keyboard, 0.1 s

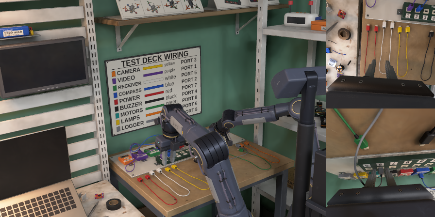R 195 774 1775, -36 73 58, -84 0 -54, 26. L -10 692 1407, -11 98 18, 85 0 53, 27. Base. Camera 821, -1 32 95, 100 5 0

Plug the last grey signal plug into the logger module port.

R> d3 r13 s5 k1 e2 j2
